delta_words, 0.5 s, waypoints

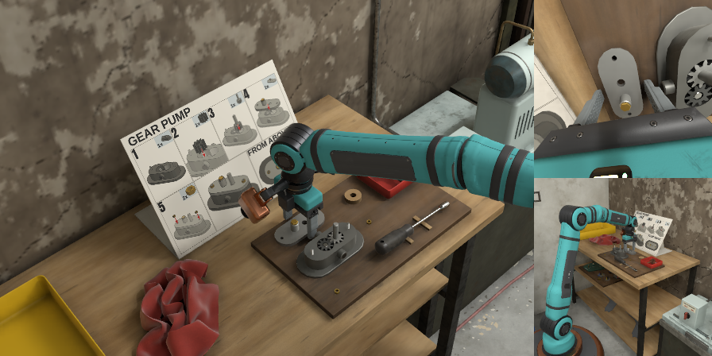R -4 1157 1071, 0 100 0, 64 0 -77, 72. Camera 1190, -5 69 73, 100 7 0

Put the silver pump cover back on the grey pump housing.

R down 4 close 32
